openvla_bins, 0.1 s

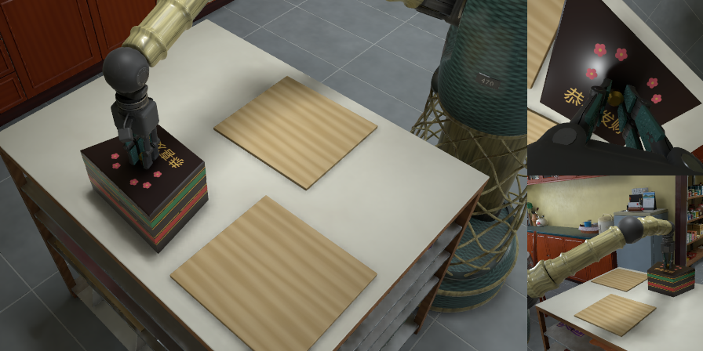R -267 -48 1239, -1 67 74, -92 -30 25, 23. Base. Camera 1049, 0 -67 -74

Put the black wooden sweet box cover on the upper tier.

128 128 128 128 128 128 91 128 128 128
